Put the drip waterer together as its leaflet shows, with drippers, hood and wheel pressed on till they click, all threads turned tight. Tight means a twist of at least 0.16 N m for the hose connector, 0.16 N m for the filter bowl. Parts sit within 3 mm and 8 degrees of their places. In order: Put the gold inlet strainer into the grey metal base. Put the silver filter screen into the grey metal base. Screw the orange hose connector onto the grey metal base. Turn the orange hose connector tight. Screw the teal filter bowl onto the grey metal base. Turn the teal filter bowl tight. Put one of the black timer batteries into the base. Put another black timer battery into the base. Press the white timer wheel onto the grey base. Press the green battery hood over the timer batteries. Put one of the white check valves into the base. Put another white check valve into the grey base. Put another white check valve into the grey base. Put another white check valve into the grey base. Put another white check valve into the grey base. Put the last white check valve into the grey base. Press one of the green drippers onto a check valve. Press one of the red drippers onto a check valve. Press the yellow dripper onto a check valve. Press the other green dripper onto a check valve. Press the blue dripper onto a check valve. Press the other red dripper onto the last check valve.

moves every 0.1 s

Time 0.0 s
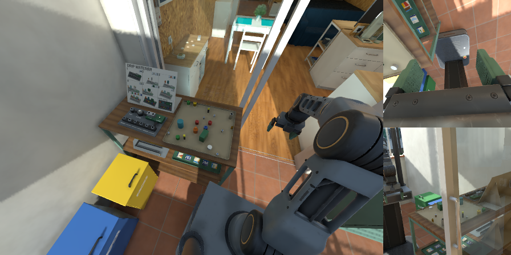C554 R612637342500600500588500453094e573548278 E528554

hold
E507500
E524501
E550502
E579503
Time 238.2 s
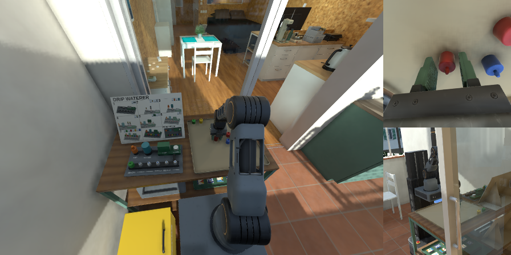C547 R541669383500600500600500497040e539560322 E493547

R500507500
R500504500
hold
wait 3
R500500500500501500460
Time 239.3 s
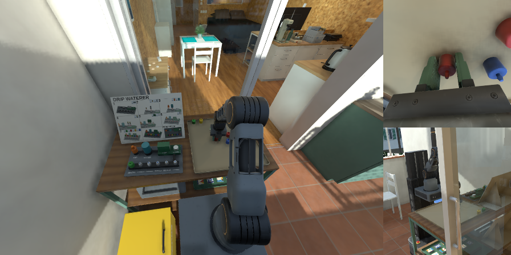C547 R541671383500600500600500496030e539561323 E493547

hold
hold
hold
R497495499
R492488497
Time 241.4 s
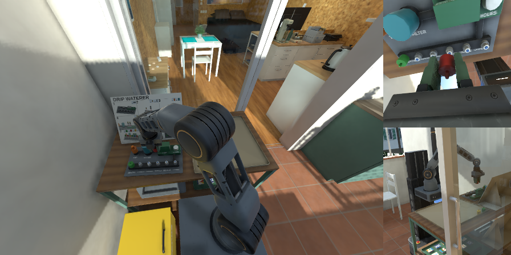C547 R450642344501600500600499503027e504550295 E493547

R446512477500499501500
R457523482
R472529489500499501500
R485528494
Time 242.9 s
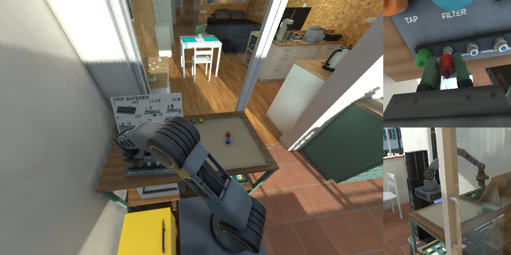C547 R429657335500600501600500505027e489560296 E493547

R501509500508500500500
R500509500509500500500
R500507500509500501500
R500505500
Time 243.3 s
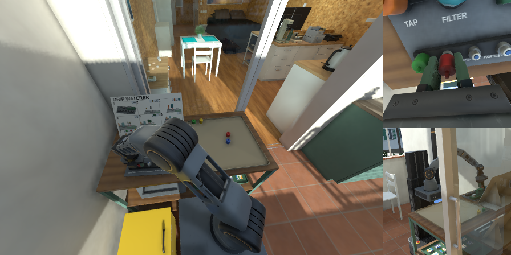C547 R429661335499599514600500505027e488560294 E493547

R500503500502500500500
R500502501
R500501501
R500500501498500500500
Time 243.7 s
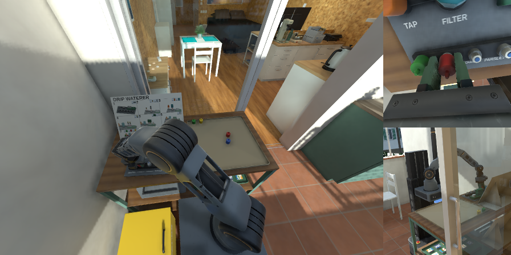C547 R429662335500599516600500505027e488560294 E493547

R500500502496500500500
R500501502494500500500
R500501502493500500500
R500501501493500500500
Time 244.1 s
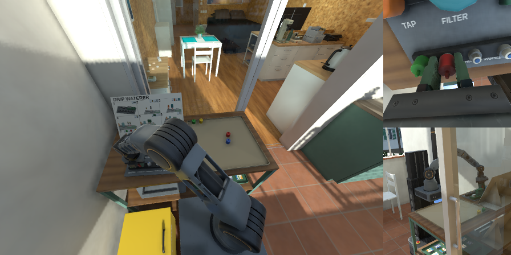C547 R429663336500600507600500505027e487562296 E493547

R500501501495500500500
R500501500497500500500
hold
hold
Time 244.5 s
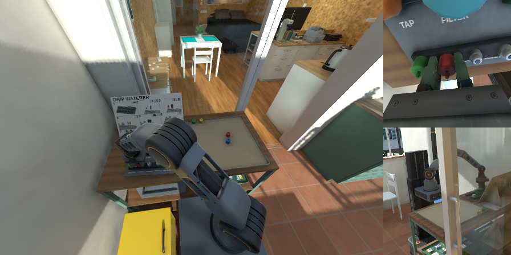C547 R429663336500600501600500505027e487563298 E493547

hold
R500501501
R500503501
R500505501
R500506500
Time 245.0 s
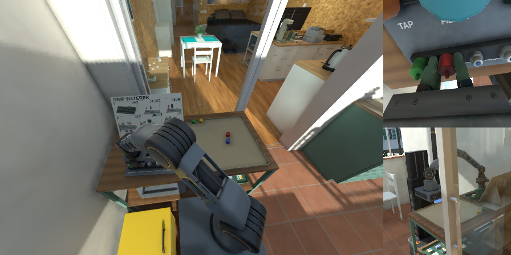C547 R429664336500600501600500505027e487563298 E493547

R500506500
R500507500
R500510500
R500512500
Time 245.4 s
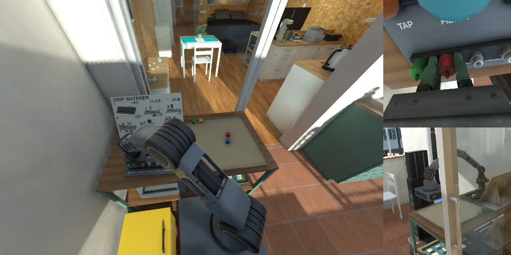C547 R429665336500600502600500505027e486564298 E493547

R499500501
hold
hold
hold
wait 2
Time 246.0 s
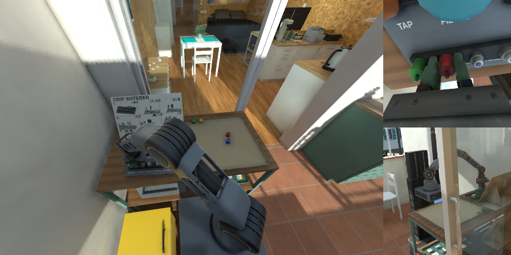C547 R429665336500600501600500505027e487564298 E493547

R500500500
hold
hold
hold
R500500500500500500513
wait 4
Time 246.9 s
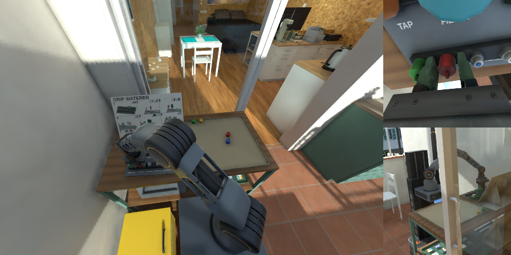C547 R429665336500600501600500505040e487564298 E493547

hold
hold
R500494500
R500484501
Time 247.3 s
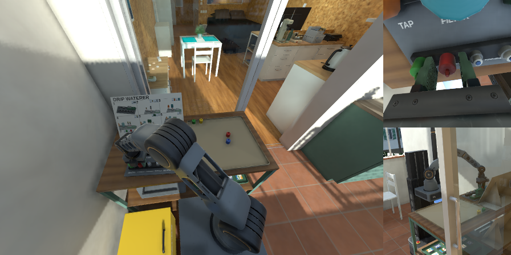C547 R429663336500600501600500505040e487563298 E493547

R507472504
R517464510
R531466518
R544475527500499500500
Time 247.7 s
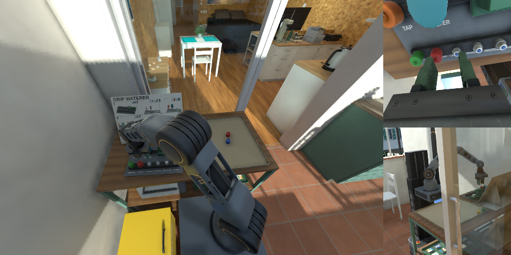C547 R439649341499600502600500506040e495556296 E493547

R552486532
R555494533500499499500
R556500534
R557503534
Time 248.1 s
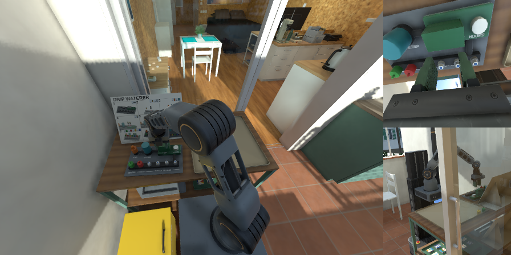C547 R460647354500600501600500507040e507550299 E493547

R557505534500499499500
R555505533
R555505534500499500500
R556506536
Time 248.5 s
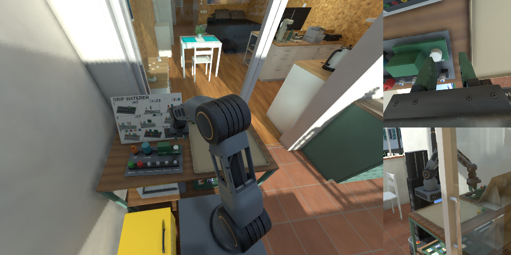C547 R487649370499600501600501508040e516550305 E493547

R555506538500499499500
R551506540
R548505544
R545506547500499500500
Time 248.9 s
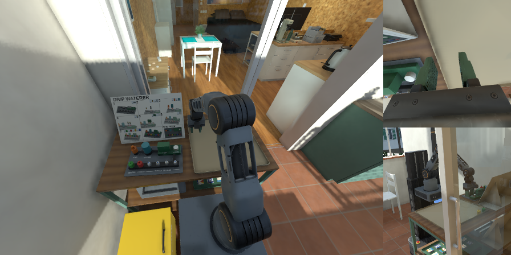C547 R509651387500600500600500509040e524555315 E493547

R536506553
R524505560500499499500
R513506559
R505507552
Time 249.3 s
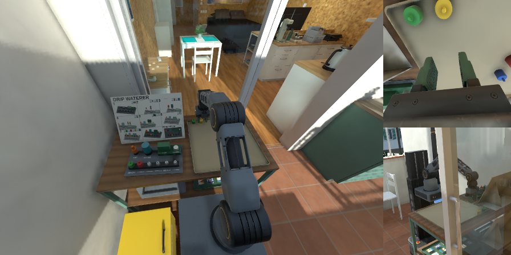C547 R519653411500600499599500511040e528571330 E493547

R500508541
R499509531
R499509519
R499508510
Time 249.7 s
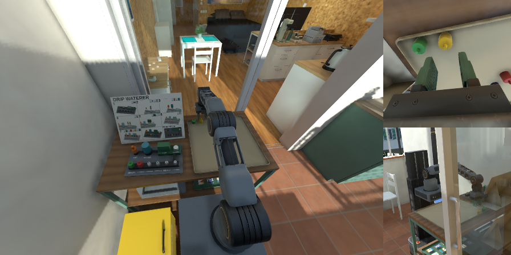C547 R519657423500600500599500511040e528589340 E493547

R499505504
hold
hold
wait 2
R500505500
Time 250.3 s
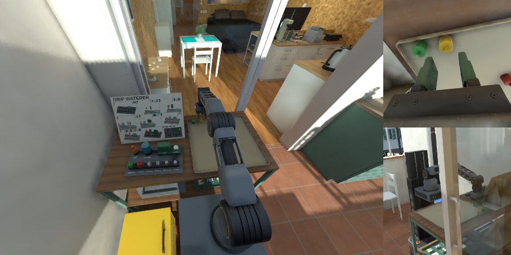C547 R519658423500600500599500511040e528591340 E493547

R500511500
R500518500
R500522500
R500521501
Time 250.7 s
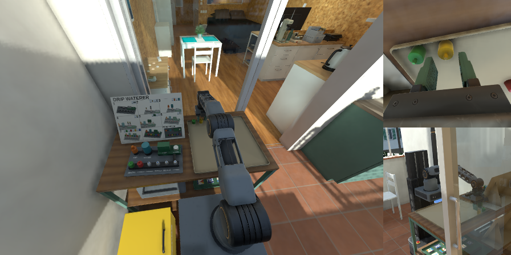C547 R519664423500600500599500511040e528594341 E493547

R500518500
R500512500
R500508500
hold
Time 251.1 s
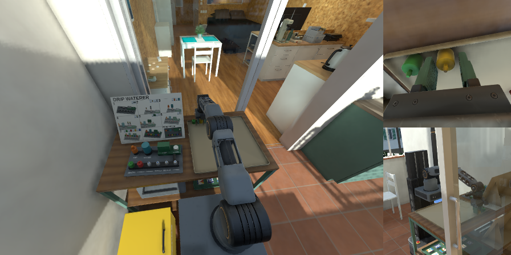C547 R519670423500600500599500511040e528597342 E493547

hold
hold
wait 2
R500500500500499500460
hold
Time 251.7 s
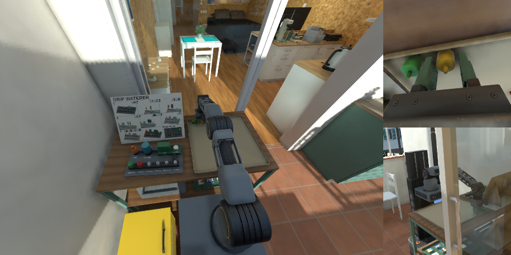C547 R519671423500600500599500511040e528597342 E493547

hold
hold
hold
hold
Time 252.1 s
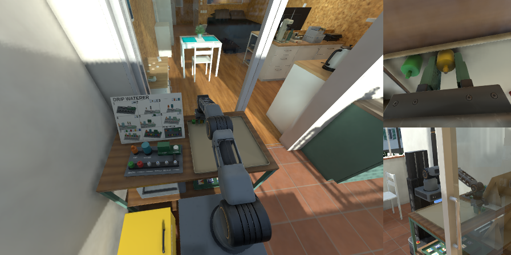C547 R519671423500600500599500512027e528597342 E493547

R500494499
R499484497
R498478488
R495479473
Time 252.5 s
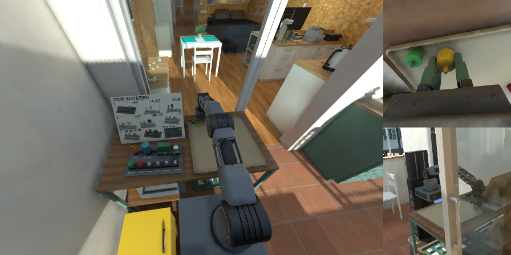C547 R519666422500600500599500511027e528590340 E493547

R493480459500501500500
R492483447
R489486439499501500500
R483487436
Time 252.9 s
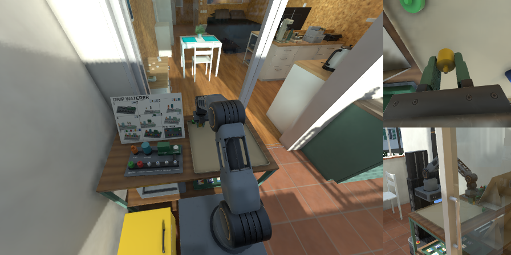C547 R514658400500600501599500510028e526566326 E493547

R476487438499501500500
R467487441
R460486446499501500500
R454486451
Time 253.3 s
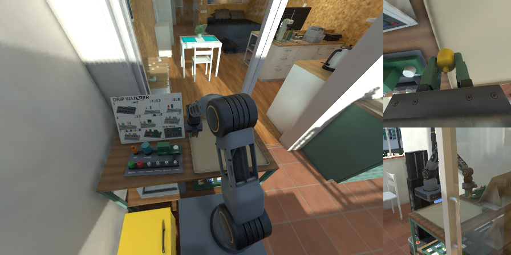C547 R501652374501600501600499509027e522551309 E493547

R450487455499501501500
R445487458
R442487460
R441488463499501500500
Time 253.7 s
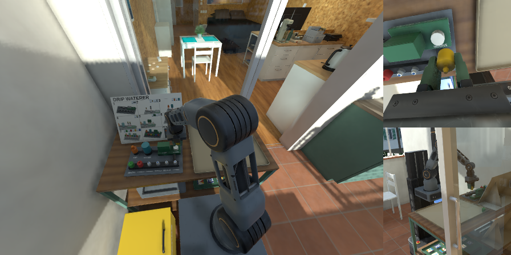C547 R478646356500600501600500508027e516546298 E493547

R441490464
R440495464500501501500
R442503465500501501500
R451514471
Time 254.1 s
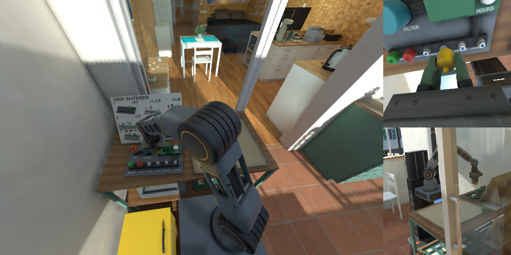C547 R453644340501600500600499506027e506548293 E493547

R462521479
R476524487
R487523493
R495517498500501501500
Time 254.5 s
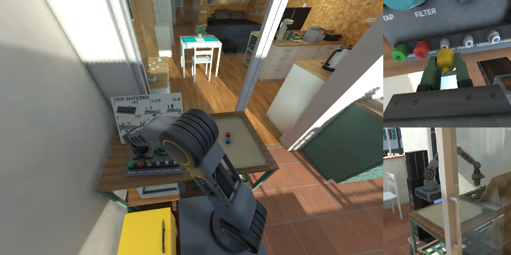C547 R443652334501600500600499506027e498553294 E493547

R498510500
R499505500
hold
hold
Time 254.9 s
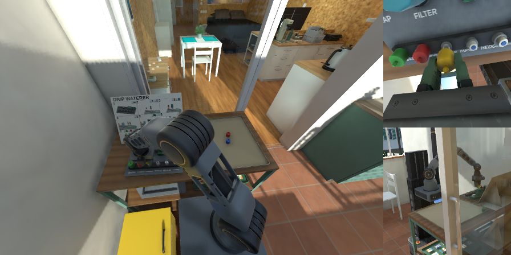C547 R441656334500600500600500505027e496554295 E493547

hold
hold
R500506501496500499500
R501511502492500499500
R501511503491500499500
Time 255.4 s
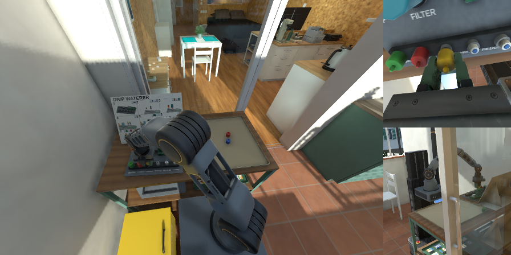C547 R442659334501600493600499505027e495556297 E493547

R500507502492500499500
R500504500495500500500
R500503500
R500502499
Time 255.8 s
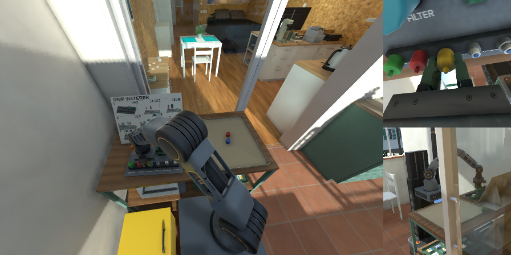C547 R442661335501599486600500505027e493559300 E493547

hold
R500501498501500500500
R501501498503500500500
R501501499506500500500
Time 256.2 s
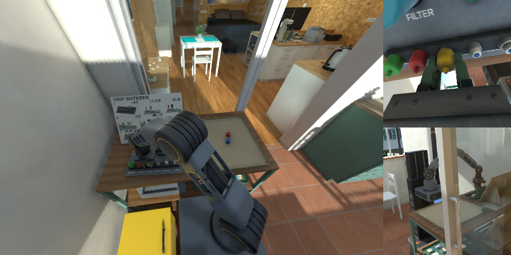C547 R442662334501599490600499505027e493559299 E493547

R500501499507500500500
R500501499507500501500
R500501499506499501500
R500501500504500500500
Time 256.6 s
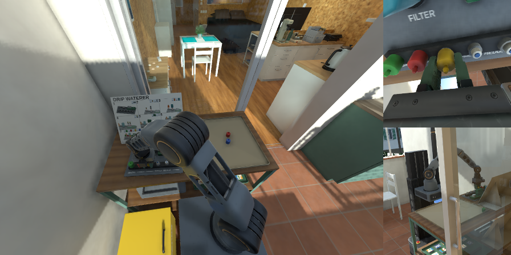C547 R442662334500600500600500506027e494557296 E493547

hold
R500500500500500500500
hold
R500500500
R500503500
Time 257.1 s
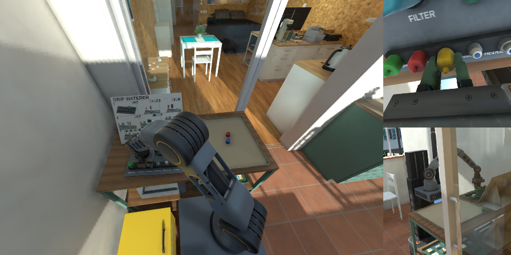C547 R442663334501600500600499506027e494557296 E493547

R500505500
R501505500
R500505500
R500506500
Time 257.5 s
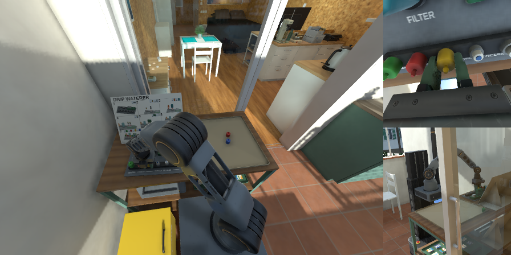C547 R441664334500600500600500505027e493558297 E493547

R500508500
R500510500
R500512500
R499500500500500500500
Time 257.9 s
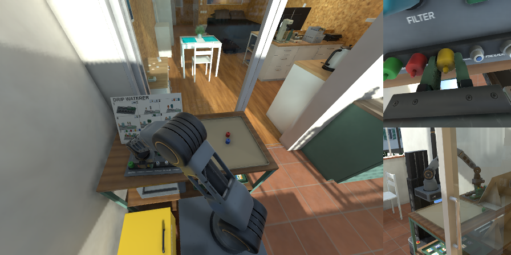C547 R441664334500600501600500505027e492558297 E493547

R500500500
hold
hold
hold
hold
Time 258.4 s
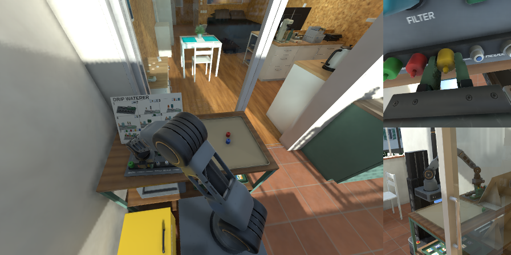C547 R442664334500600501600500505027e493557297 E493547

R500500500499500500513
hold
hold
hold
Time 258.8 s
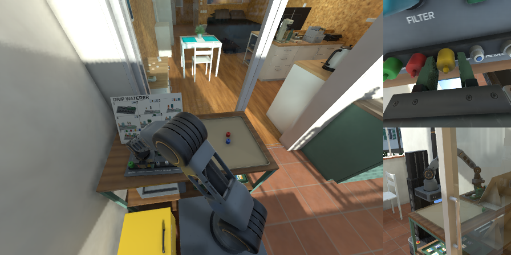C547 R442664334500600500600500505040e493558297 E493547

hold
hold
hold
R501493500
R501482500
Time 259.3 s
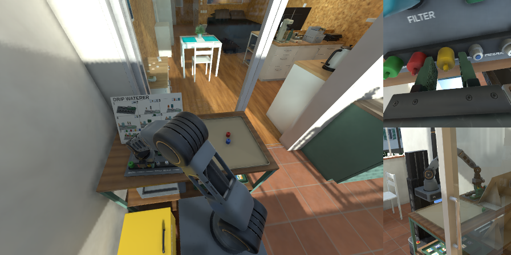C547 R442662334500600500600500505040e494557296 E493547

R507471504500499500500
R517463511
R531467522500499500500
R544477531500498500500
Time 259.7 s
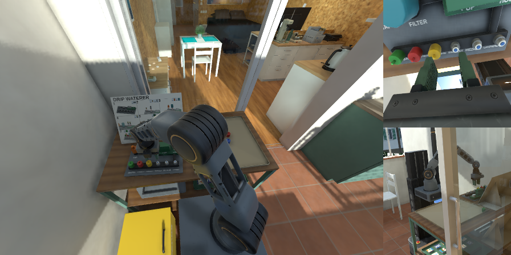C547 R451648340500600500600500507040e502550294 E493547

R553489537500497499500
R556497539
R555502539500498500500
R556505539500498500500
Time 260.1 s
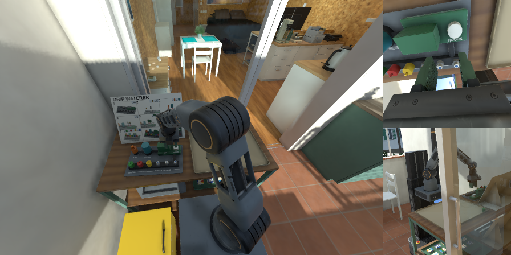C547 R475647357499600500599501511040e513548298 E493547

R556506540500498499500
R555507540500498499500
R553508542501497499500
R550507544
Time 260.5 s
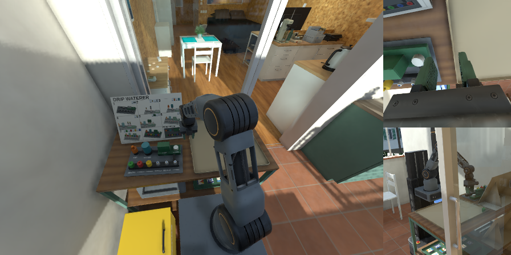C547 R496649372500600500599500514040e521550307 E493547

R545507550500498499500
R536507555500498500500
R522507562500498500500
R505506565501498499500
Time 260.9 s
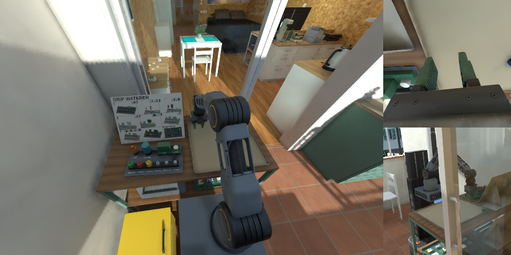C547 R511652395499600499599501516040e525561322 E493547

R492507560501498499500
R486508551501498500500
R486508540
R489509528500499500500
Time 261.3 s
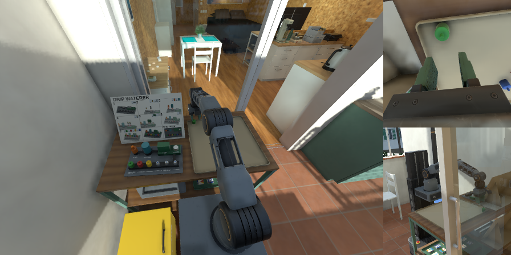C547 R507655418500600499598500519040e523583336 E493547

R492509517
R496509509
R498505504
hold
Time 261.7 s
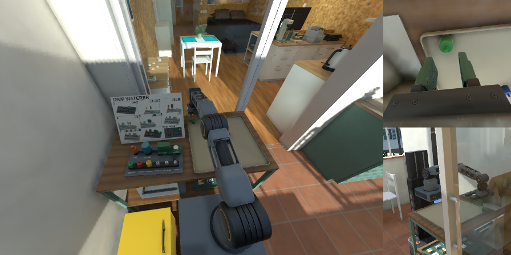C547 R505658422500600499598500520040e521593340 E493547

hold
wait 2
R500505500
R500511500
R500517500
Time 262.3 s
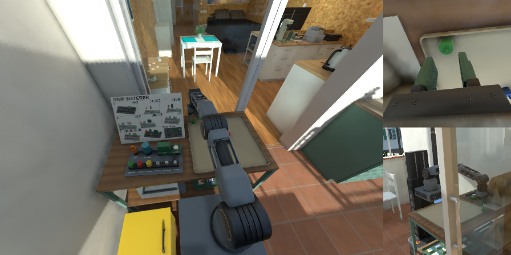C547 R505660422500600499598500520040e521594340 E493547

R500520500
R500520500501500500500
R500517500
R500512500
